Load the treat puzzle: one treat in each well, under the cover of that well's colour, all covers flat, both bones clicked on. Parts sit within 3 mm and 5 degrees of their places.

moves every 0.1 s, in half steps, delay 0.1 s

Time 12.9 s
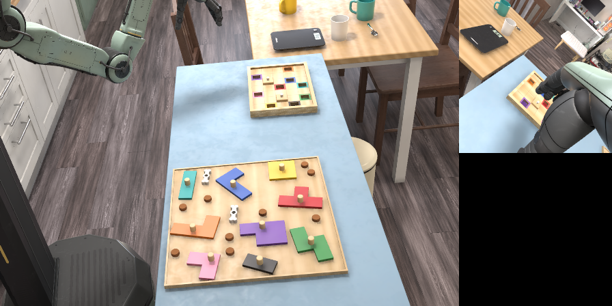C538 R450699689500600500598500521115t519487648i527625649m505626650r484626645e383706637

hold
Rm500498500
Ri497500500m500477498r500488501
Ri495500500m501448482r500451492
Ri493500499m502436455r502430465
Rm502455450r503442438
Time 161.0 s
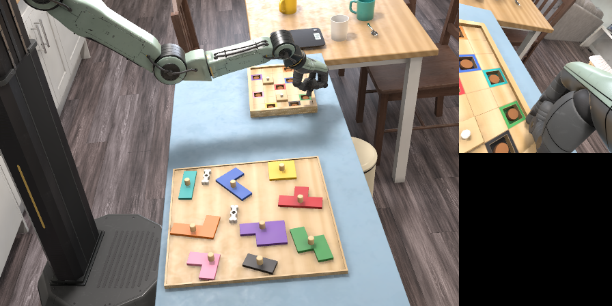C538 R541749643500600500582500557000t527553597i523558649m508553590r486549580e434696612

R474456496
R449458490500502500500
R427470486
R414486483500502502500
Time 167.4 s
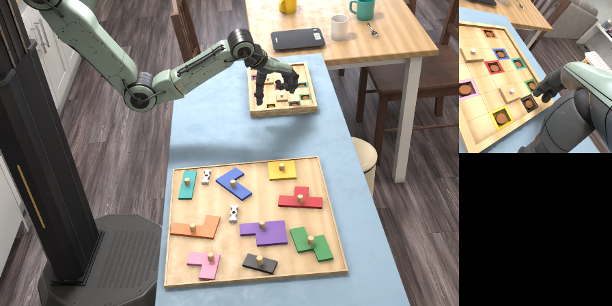C538 R512739627501600500585500552095t520499649i530613651m508612650r486549580e409714604

R500498426500512502500t500510500i500490500m500490500
R500498432500512502500t500511500i500491500m500490500
R500498436500512500500t500511500i500491500m500489500
R498500436500510500500t500510500i500490500m500489500
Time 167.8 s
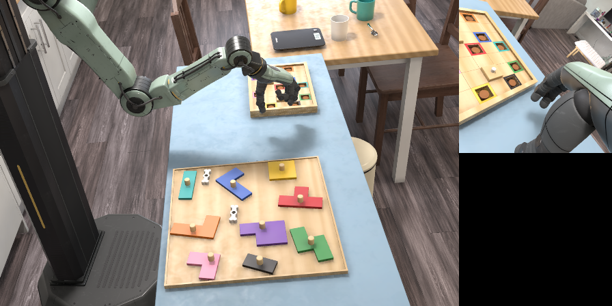C538 R512738611500600501590500544069t520512649i530601651m508599650r486549580e408715599

R498500436498510500500t500510500i500490500m500489500
R498500436498512500500t500509500i500489500m500489500
R500500436500512500500t500509500i500489500m500489500
R500500436500512500500t500510500i500489500m500495500
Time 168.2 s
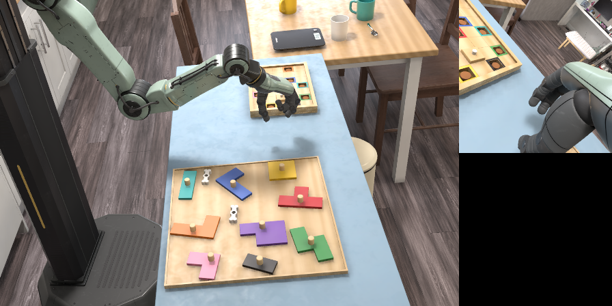C538 R512738596500600500593500536043t520524649i530587651m508584650r486549580e407715594

R498500436498512500500t500510500m500495500
R498500436498510500500t500500499i500497499m500498499
R500500436500510500500t500501499i500496499m500495499r500500498
R500502436500512500500t500502500i500498500m500498500r500500501
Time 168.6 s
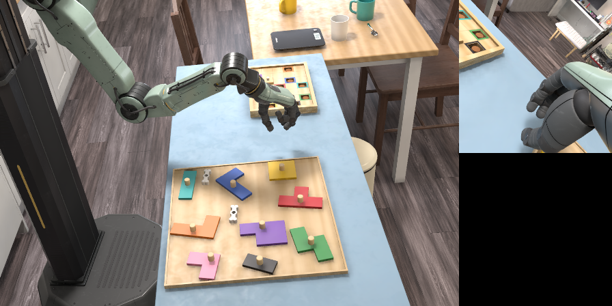C538 R512738582500600500596500528028t520531648i530578650m508578650r486548580e408714589

R500504436498512500500t500501500i500499500m500501500r500500501
R499508438498512500500t500502500i500499500m500501500r500500499
R499512438500512500500i501500500r501500500
R499522440500510500500t500501500r500500501
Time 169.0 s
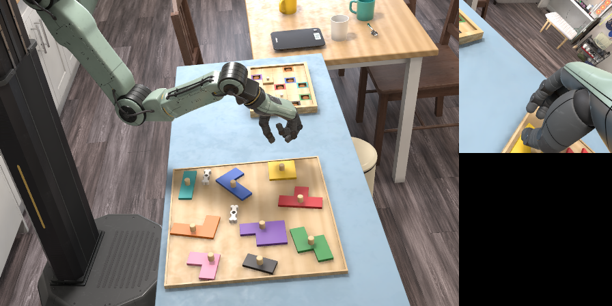C538 R512740568500600500598500519025t520533648i530576650m508578649r486549579e408713585

R499530446498508500500t500502500i500499500m500499500r500500499
R499534462498506500500r500500497
R500532480
R499520494500502498500t499500500i500501500r500500502
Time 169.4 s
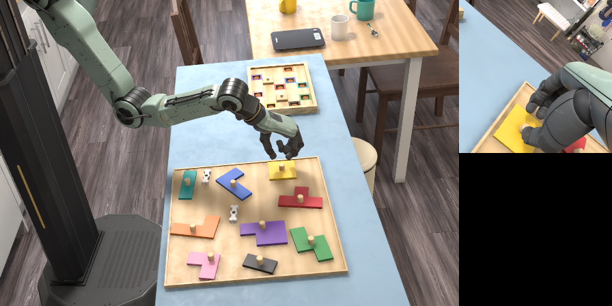C538 R512747557499600500599501513022t520535648i531575650m508577649r487549577e407713582

R500506500
hold
hold
R500512500498500500500
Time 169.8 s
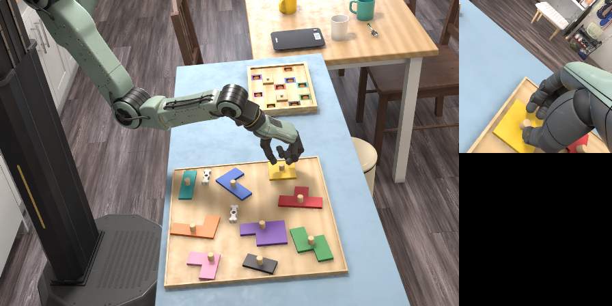C538 R512748557500600500599500513022t519535648i531576650m508577649r487549580e407713582

R500524500
R500526500
R500520500
R500512500
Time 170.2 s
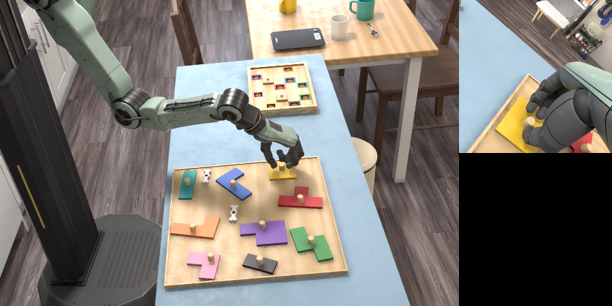C538 R512753557500600500599500513022t519535648i531576650m508577649r487549580e406714583

hold
hold
Rt500501500i500498500m500499500
Rt500504500i500495500m500496500
Ri500495500
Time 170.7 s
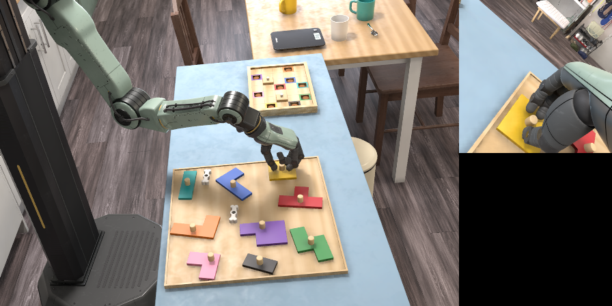C538 R512754557500600500599500513020t519536648i531574650m508575649r487549580e406714583

Rt500504500i500495500m500496500
Rt500503500i500495500m500496500
Rt500503500i500495500m500496500
Rt500503500i500494499m500496500
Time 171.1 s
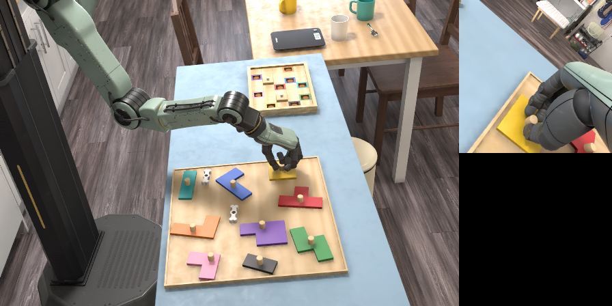C538 R512754557500600500599500513010t519540648i531569650m508570650r487549580e406714583

Rt500499500i500499499m500496500
Rm500496500
Rt501504499i499498499m500500499r500500499
Rt501508498i499496499m500500499r500500496
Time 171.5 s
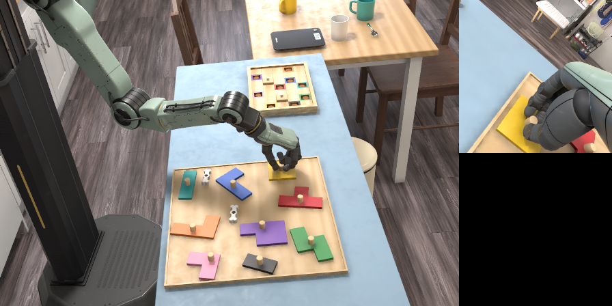C538 R512754557500600500599500513008t519540648i531567650m508568649r487549579e406714583

hold
R500498500m500499499r500500496
R500482500m500498499r500500497
R498462502i499496499r500500497
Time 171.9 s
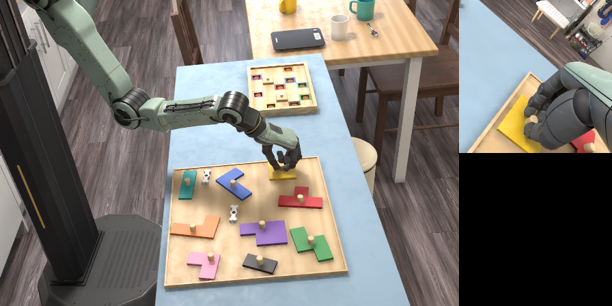C538 R512752557500600500599500513007t519542648i531567650m508568649r487549575e406714583

R497444514t501505499r500500497
R497434532500500502500r500501497
R495442557t501506499r500501497
R495458579t501507498i499495499r500501497
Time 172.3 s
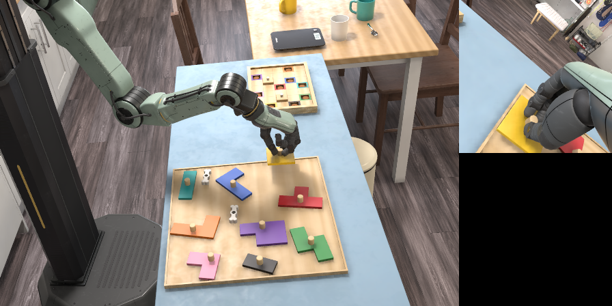C538 R511739564500600500599500513007t519542648i531567650m508568649r487550571e407713585

R492476593t501508498m500497499r500501498
R491488599r500501498
R491494601i499495498r499502498
R491498601
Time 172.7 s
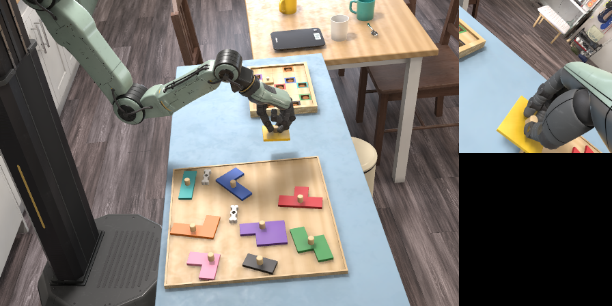C538 R509736585500600499599500512006t519542648i531566650m508568649r486551568e404716594

R491500601
R491502603
R491500603
R489500601502498500500
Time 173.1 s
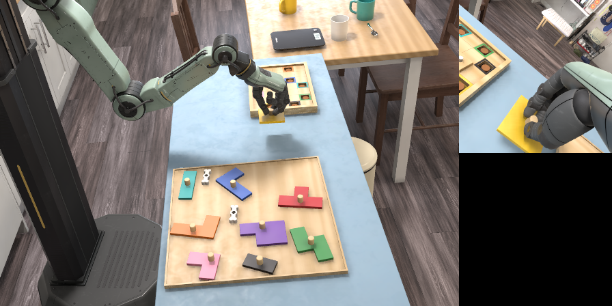C538 R507736608500600499599500512006t519542648i531566650m508568649r486552567e401718602

R491500601
R491502599
R492510595
R492518589
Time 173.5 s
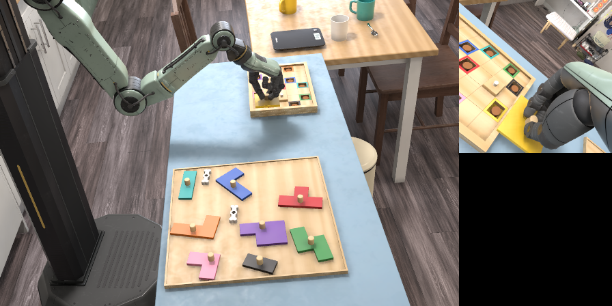C538 R504737631500600500599500513006t519542648i531566650m508568649r486552567e400718609

R492528575
R495538559
R497540536
R497534516
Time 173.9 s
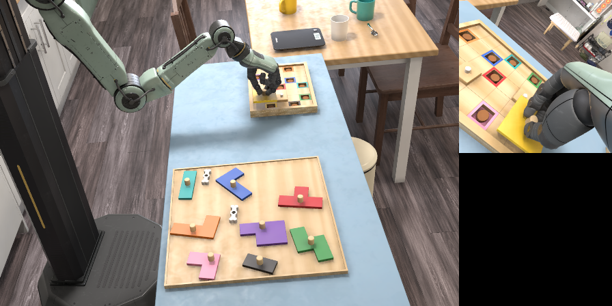C538 R503744644500600500599501513006t519542648i531566650m508568649r486552567e397719613

R498518504
Rt501505499i499497499m500498499
Rr500499501
hold
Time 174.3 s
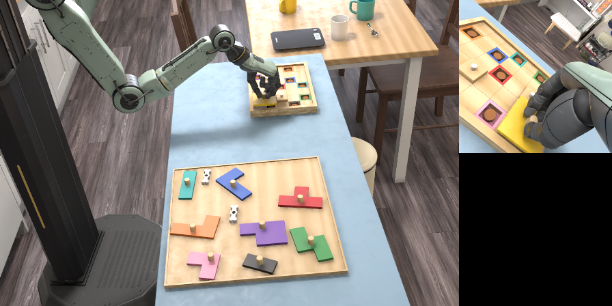C538 R503747645500600500599500513007t519542649i531566650m508568649r486552567e396719613

Rr501499502
R500500500502500500500
R500500500504500500500
R500500500506500499500
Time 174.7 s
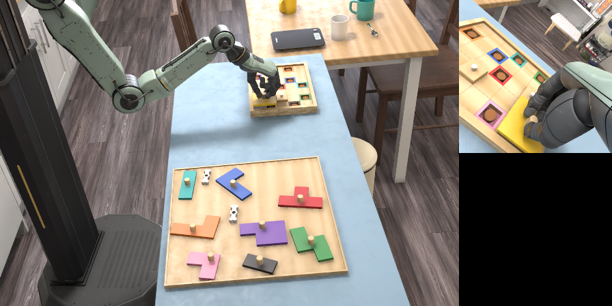C538 R503747645500600502599500513007t519542649i531566650m508568649r487551569e396720613

R502500500506500499500
R502504500
R500510500
R498512500
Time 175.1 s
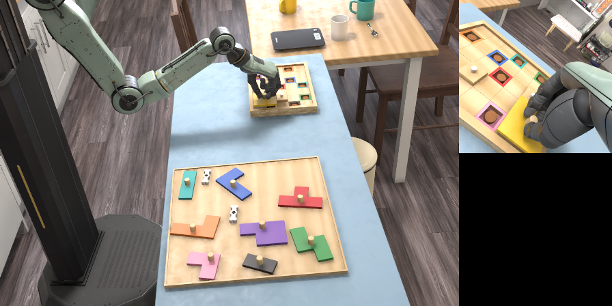C538 R503748645500600504599499513007t519542649i531566650m508568649r487551569e396720612

R500510498
R500510498
R500508498
R500504498500502500500
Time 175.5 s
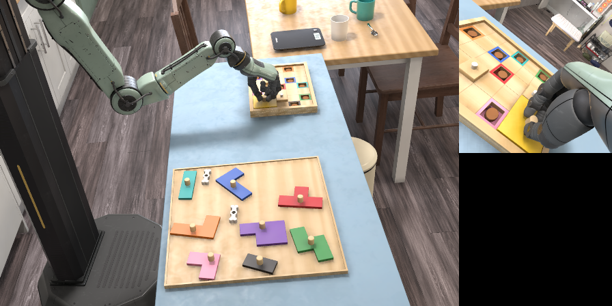C538 R503750644500600504599499513007t519542649i531566650m508568649r487551569e395720612

hold
hold
Ri499497499
Rt501502500i500499500m500499500
Rt500499500i500501500m500501500
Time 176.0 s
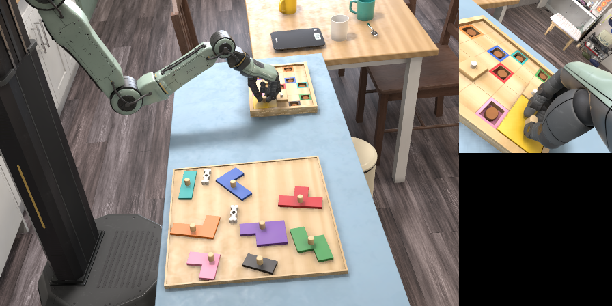C538 R503750644500600504599499512007t519541649i531567650m508568649r487551569e395720612

hold
Rt500499500i500501500m500501500
Rt500499500i500501500m500501500
Rt500498500i500502500m500503500
Rt500494500i500507500m500507500r500499502
Rt500495500i500508500r500498506
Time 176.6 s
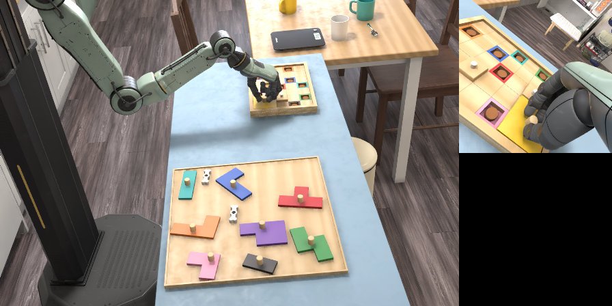C538 R503750644500600504599499512015t519538649i531571650m508573649r487550570e395720612

Rt500498500r500499507
Ri499503500r500499507
hold
Rt501500500
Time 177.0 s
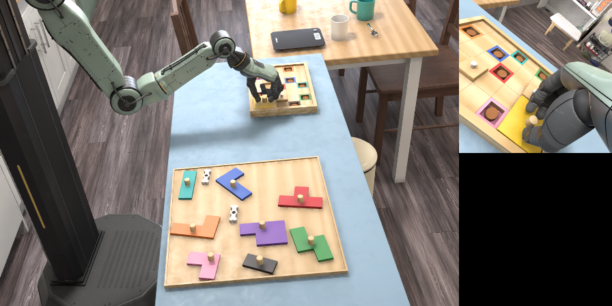C538 R503750644500600504599499512022t519536649i531577650m508577650r487549578e395720612

R500486500r500500501
R500466496r500500501
R504454474500504500500
R509452443500510500500
